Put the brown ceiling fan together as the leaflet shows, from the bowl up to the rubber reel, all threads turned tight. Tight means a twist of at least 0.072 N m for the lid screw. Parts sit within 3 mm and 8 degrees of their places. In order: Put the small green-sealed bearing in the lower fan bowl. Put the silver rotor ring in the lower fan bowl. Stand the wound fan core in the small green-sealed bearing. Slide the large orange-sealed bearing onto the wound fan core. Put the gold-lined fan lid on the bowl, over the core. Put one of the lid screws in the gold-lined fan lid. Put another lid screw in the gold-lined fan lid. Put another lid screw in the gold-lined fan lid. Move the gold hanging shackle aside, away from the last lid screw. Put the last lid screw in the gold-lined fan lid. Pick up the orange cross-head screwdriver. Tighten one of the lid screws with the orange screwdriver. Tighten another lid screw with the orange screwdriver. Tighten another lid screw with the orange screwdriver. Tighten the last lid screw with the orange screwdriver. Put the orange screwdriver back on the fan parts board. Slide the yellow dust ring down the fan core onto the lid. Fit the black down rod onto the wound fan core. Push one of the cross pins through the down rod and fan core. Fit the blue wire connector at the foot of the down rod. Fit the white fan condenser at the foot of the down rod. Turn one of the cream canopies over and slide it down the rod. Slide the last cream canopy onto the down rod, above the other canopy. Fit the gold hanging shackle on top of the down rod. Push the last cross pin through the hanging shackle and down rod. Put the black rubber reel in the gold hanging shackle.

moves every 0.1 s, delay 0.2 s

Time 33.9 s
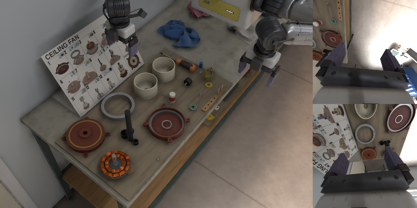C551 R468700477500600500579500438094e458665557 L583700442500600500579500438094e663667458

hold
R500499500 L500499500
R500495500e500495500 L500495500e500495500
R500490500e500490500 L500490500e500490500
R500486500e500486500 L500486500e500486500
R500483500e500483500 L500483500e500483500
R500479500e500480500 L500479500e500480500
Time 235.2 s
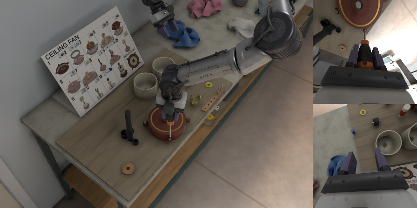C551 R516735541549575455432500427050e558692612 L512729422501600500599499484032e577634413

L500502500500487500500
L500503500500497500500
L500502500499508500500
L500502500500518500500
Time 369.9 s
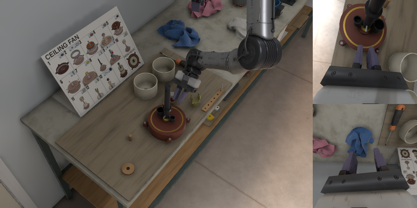C551 R546718568500600500458500409045e585676640 L520754460457572446418494556014e578668436

L525502552526488495500
L525507553525487494500
L526510554525487493500
L526510554525486492500
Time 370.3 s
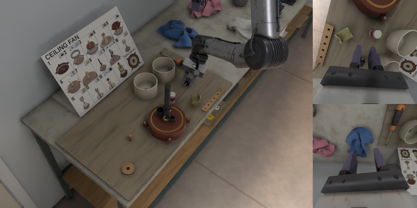C551 R546718568500600500458500409045e585676640 L533753485471592476408479533026e583668437

L526509553524486490500
L525509552523487489500
L524509551522487489500
L522509546520488489500
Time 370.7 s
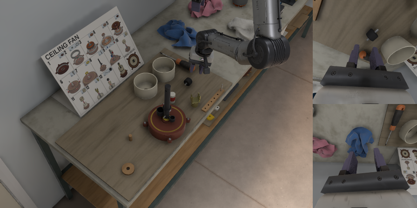C551 R546718568500600500458500409045e585676640 L543757506483599503402483509030e587673443

L515509531513492492500
L508511515507496496500
L503511505
L501508501
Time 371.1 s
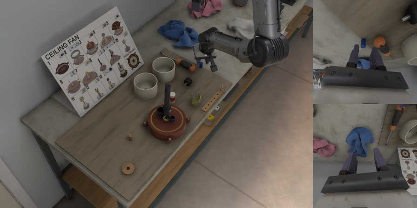C551 R546718568500600500458500409045e585676640 L552761526495596528401498489030e590677450

L500504500
hold
L500501499
hold
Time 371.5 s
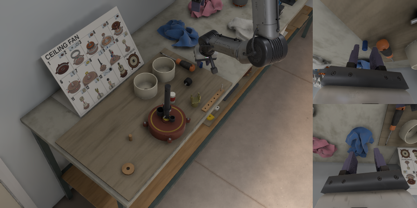C551 R546718568500600500458500409045e585676640 L552764527496595531401499488030e589679452

hold
L500500500500500499500
hold
hold
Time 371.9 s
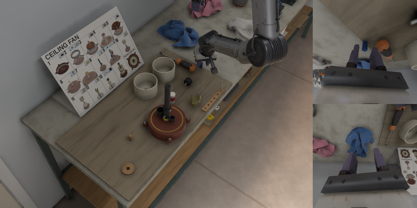C551 R546718568500600500458500409045e585676640 L552765527496595531401500488030e589679452

L499506500500500501494
L499513501
L499514501
L500512500
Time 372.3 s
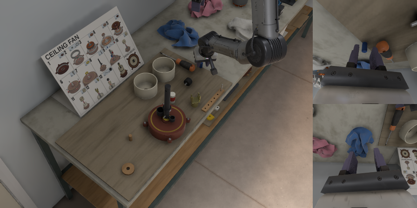C551 R546718568500600500458500409045e585676640 L552767527496595531401500488030e589679452

L500508499
hold
hold
L500500500499500500476
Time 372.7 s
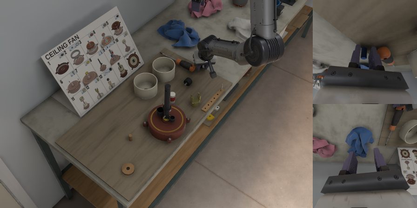C551 R546718568500600500458500409045e585676640 L552771527496595531401499488024e588680455

hold
hold
hold
hold
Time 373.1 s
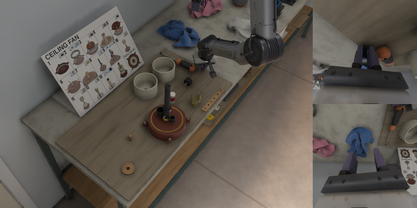C551 R546718568500600500458500409045e585676640 L552771527496595530401499488015e588681455

hold
L500491497
L498483492500498500500
L495481477500496500500
L491481462500493499500
L488482452500491500500
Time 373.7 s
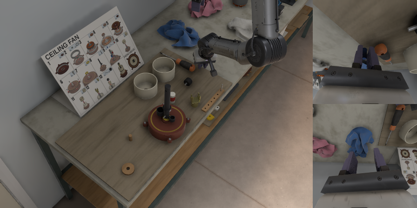C551 R546718568500600500458500409045e585676640 L551766524495595530401499486014e589679452

L488483449500491500500
L489484449500491500500
L488484449499491500500
L487484448499491500500
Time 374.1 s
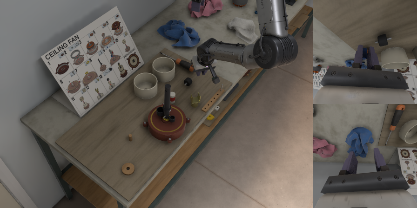C551 R546718568500600500458500409045e585676640 L547758503492595529404500473014e591668439

L488484448500491500500
L488484448500491500500
L488484449500491500500
L488484449500491500500
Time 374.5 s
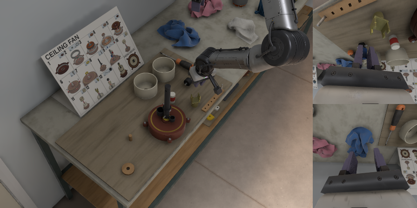C551 R546718568500600500458500409045e585676640 L541751480488596527408500460014e591654426

L488484449500491500500
L486484449500491500500
L484488451501491500500
L475497457501491501500
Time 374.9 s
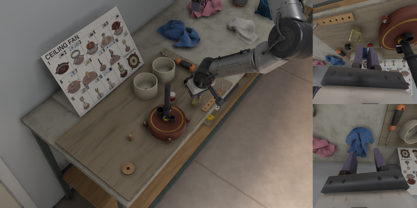C551 R546718568500600500458500409045e585676640 L536744458484596525415500448014e590641418

L467506464500491501500
L467510475500492500500
L473512483500494500500
L483512492
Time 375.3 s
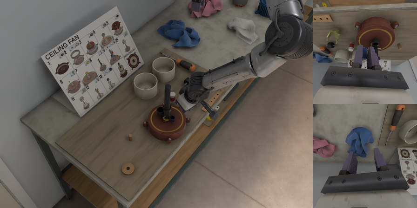C551 R546718568500600500458500409045e585676640 L526743441481595524422500438014e587637416

L492511499
L497508502
L499504501
hold
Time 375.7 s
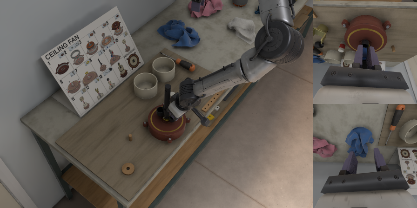C551 R546718568500600500458500409045e585676640 L518748437479595523425500434014e582643418

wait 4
L499503501
L498506502500499499500
L498508502
L499508500
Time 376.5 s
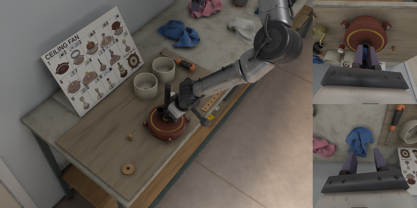C551 R546718568500600500458500409045e585676640 L517749437479595523425500434014e581645418

L500508500
L501508500
L500505500
L500502500
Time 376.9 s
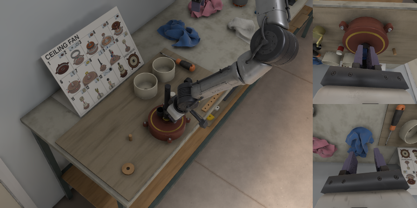C551 R546718568500600500458500409045e585676640 L517752438480595523426500433014e580647420

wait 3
L500500500500500500510
L500500500500500500509
hold
hold
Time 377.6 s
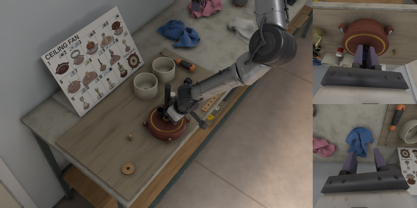C551 R546718568500600500458500409045e585676640 L517754438480595523426500433014e579648420

hold
hold
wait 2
L504492498
L510485498500498500500
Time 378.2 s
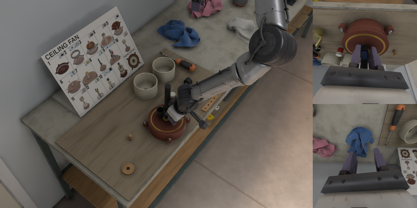C551 R546718568500600500458500409045e585676640 L517754438480595523426500433023e579648420

L520486504499490499500
L527492516499481498517
L520500531500476498500
L506505540499472499500e521523517
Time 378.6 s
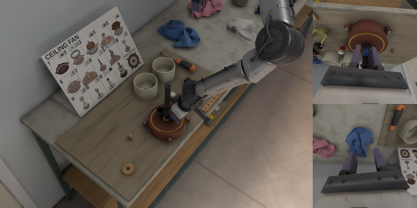C551 R546718568500600500458500409045e585676640 L522750438479596520430500428023e584643418

L494509547499470500500e520538528
L489511549499469501500
L486511549500469502500
L486510547500471502500
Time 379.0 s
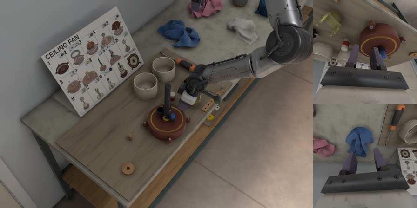C551 R546718568500600500458500409045e585676640 L526750451475596512459501409032e593652425

L489510537500477502500
L493511525500485502500
L497512511500493501500
L499511504
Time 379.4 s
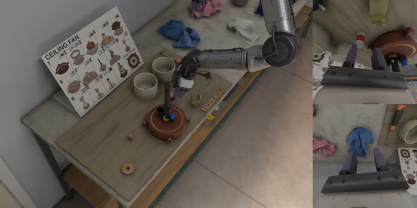C551 R546718568500600500458500409045e585676640 L520756474470595499506500400040e598670444

L499507500
L500503500500500500500
hold
hold
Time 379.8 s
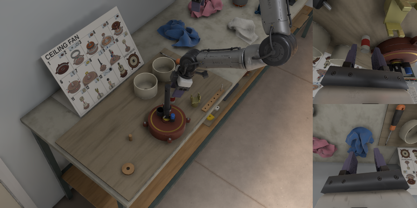C551 R546718568500600500458500409045e585676640 L519760477470595497512500401040e597675449

hold
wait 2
L500506499500500500494
L500513498
L500515499
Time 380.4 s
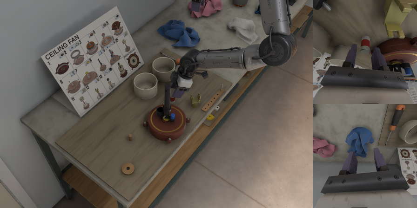C551 R546718568500600500458500409045e585676640 L519760477470595497512500401040e597675449

L500513500
L500508500
hold
hold
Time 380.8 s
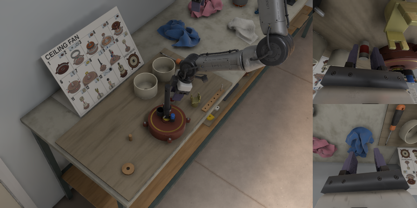C551 R546718568500600500458500409045e585676640 L519766476470595497512500401034e596677452

L500500500499500501465
hold
L500500500500500500500
hold
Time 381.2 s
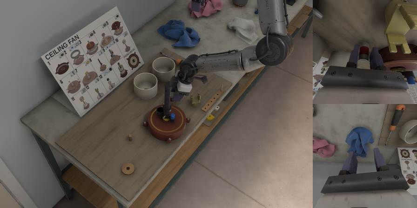C551 R546718568500600500458500409045e585676640 L519767476469595496512500401025e596677452

hold
hold
L500491499500498499500
L499482498501495499500
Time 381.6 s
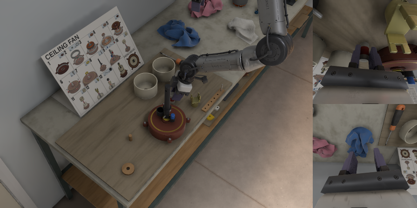C551 R546718568500600500458500409045e585676640 L519767476469595496512500401024e596677452

L498477496502486498500
L496476494504476496500
L494476493504470495500e501504506
L493477491503468495500
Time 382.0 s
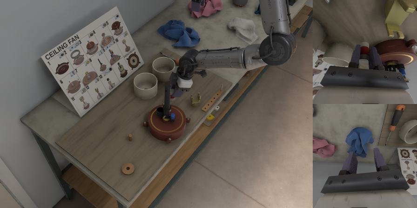C551 R546718568500600500458500409045e585676640 L519760475471596494523501403024e598676451

L493477491503467495500
L494477492502467496500
L493477491500467496500
L492479490499467496500
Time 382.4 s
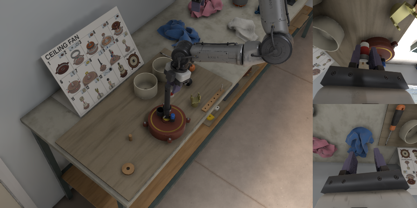C551 R546718568500600500458500409045e585676640 L516750472483598489566503425024e598678455

L489484488499467497500
L486491484497466498500
L484497482496467498500e476512519
L483499481495467499500e473511517
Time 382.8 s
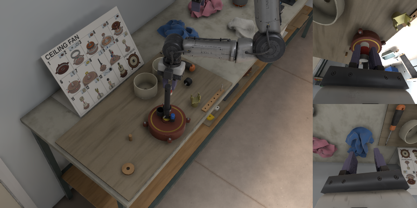C551 R546718568500600500458500409045e585676640 L512740466497598483596498473024e595684464

L483499480494467500500e472510517
L483500481493468500500e470509516
R500500500 L485500483493471500500e472507514
L488502485494476500500e476504511
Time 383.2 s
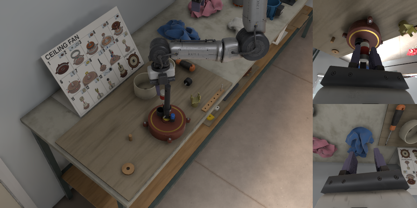C551 R546718568500600500458500409045e585676640 L505740458509597477597497524024e584689472

L495506489496485500500e486502506
L500509493498494500500
L503508497
L502505499
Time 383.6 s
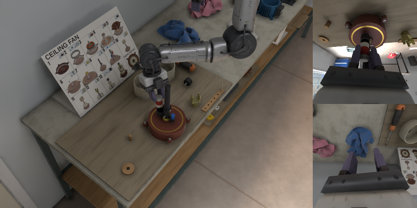C551 R546718568500600500458500409045e585676640 L501742452517595474585500553024e573691477

L501503499
hold
hold
hold
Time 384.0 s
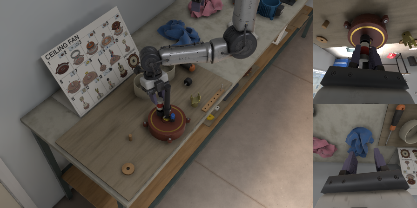C551 R546718568500600500458500409045e585676640 L501744451517595474585500553024e574691477

hold
L501502499
L502505498499500500500
L502508498
L501511499
L500511500
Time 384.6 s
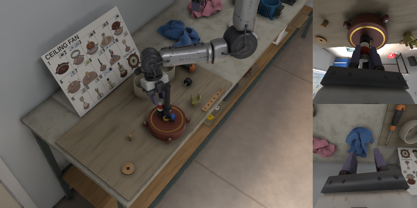C551 R546718568500600500458500409045e585676640 L502745451517595473585500552024e574691477

L500510500
L500507500
hold
hold
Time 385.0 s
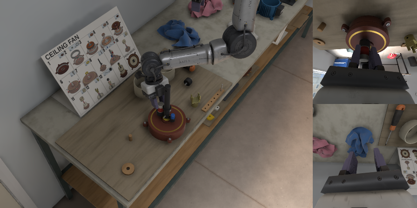C551 R546718568500600500458500409045e585676640 L502750450517595473585500552024e573691478

hold
L500500500500500500510
L500500500500500500509
hold
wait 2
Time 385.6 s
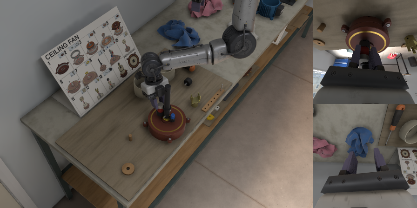C551 R546718568500600500458500409045e585676640 L502750450517595473585500552025e573691478

hold
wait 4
L496492503
L492485508499499499500
L484488519496498497500
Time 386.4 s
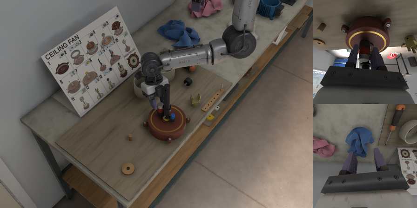C551 R546718568500600500458500409045e585676640 L502750450517595473585500552033e573691478

L478495530492498494500
L473501538489497492500e463501521
L472505542488496492500e457498525
L472506542488496492500e454495529
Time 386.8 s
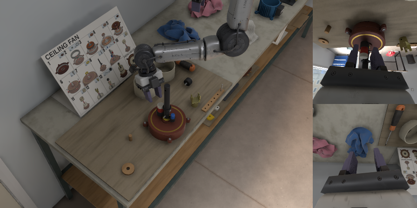C551 R546718568500600500458500409045e585676640 L496746458522592467584499554033e566692483

L472506542488497492500e453492530
L478507533490498494500
L486509522494498496500
L494511510497499498500
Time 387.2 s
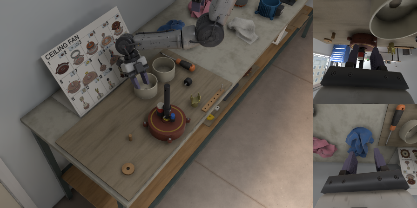C551 R546718568500600500458500409045e585676640 L483748477535581453581500559033e546690494

L498510503
L500507500
hold
L499501500
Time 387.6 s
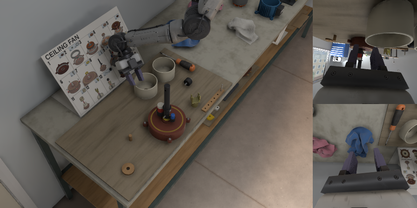C551 R546718568500600500458500409045e585676640 L479752483539576448580500560033e537687500

hold
hold
hold
hold
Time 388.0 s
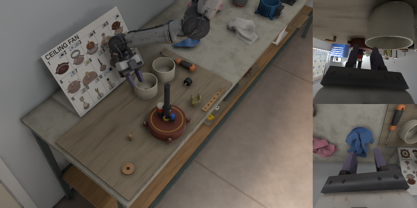C551 R546718568500600500458500409045e585676640 L479754483539577449580500560033e537687500

L501507500500500500493
L501513500
L500516500
L499515500500501500500
L500510500
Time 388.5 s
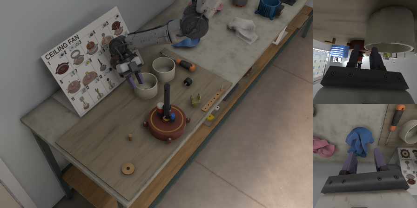C551 R546718568500600500458500409045e585676640 L479757483539577449580500560026e535687500

L500504501
hold
hold
L500500500500500500474
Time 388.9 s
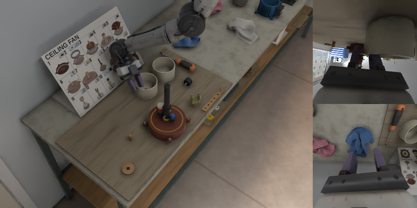C551 R546718568500600500458500409045e585676640 L479761483539576448580500560026e532685501

hold
hold
hold
hold
hold
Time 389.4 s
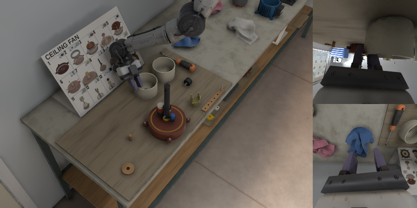C551 R546718568500600500458500409045e585676640 L479761483538576448580500560013e532685501

hold
hold
L500492500501501499500
L500485499502504498500
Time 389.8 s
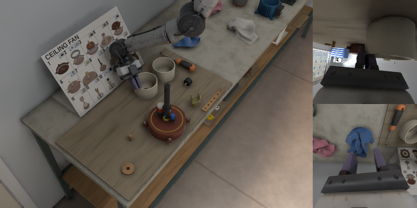C551 R546718568500600500458500409045e585676640 L479761483538576448580500560006e532685501

L500487498505513496500
L501492497509522493500
L502495496511527491500
L502496496511529490500e517504481
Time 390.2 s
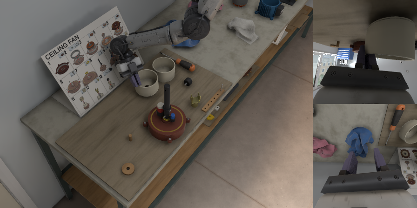C551 R546718568500600500458500409045e585676640 L479756482534578448588493547006e537687499

L501497496512530490500
L501498496512530490500
L501497497509530490500
L501497497507531490500
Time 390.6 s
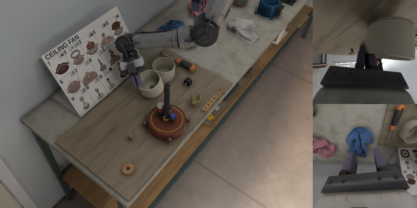C551 R546718568500600500458500409045e585676640 L480755481524582448597477508006e545689492

L501497496506532490500
L501497495506532491500
L501497496506532491500e509496473
L501497497505532491500
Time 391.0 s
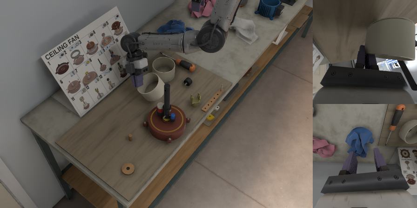C551 R546718568500600500458500409045e585676640 L480753479511586450581463455006e550690483

L501498496503532491500
L501501496501532492500
L501502496499532492500
L501503496499532492500
